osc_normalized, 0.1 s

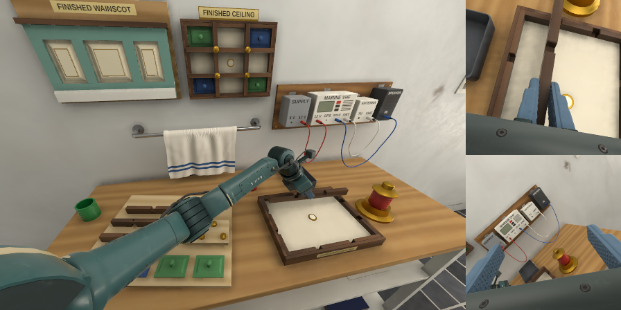R 345 -438 408, 100 4 -7, 1 -92 -40, 110. L 630 -65 85, 32 -54 -78, -86 -51 0, 13. Base. Head 21 30. Camera 114 31 500, 81 31 -50, 35 -94 0

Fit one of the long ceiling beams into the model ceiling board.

[0.000, 0.000, 0.000, 0.000, 0.000, 0.000, -1.00, -0.003, -0.004, -0.011, 0.000, 0.000, 0.000, 1.00, 0.000, 0.000, 0.000, 0.000, 0.000]
